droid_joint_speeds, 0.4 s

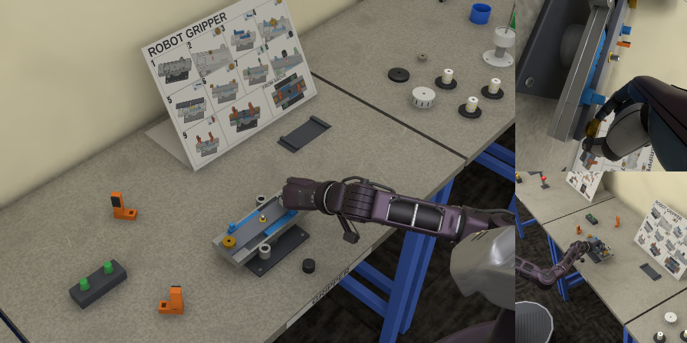R joints 61 30 -69 89 25 -42 -21, 658 -54 75, 78 -26 -57, 32 95 0, 14, tips 12 20 105, 13 56 104, 6 37 55, -8 34 49, -18 34 44. Torso joints 645. Base. Camera -168 386 1046, 66 -28 -70, -40 -92 0

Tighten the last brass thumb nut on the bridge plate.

[0.17, 0.14, -0.24, -0.08, 0.58, 0.41, -0.48, 0.72, 0.000, -0.007, -0.001, -0.002, 0.019, 0.003, 0.000, 0.000, 0.012, 0.000, 0.000, 0.007, -0.001, 0.000, 0.007, 0.000, 0.000, 0.000, 0.000]
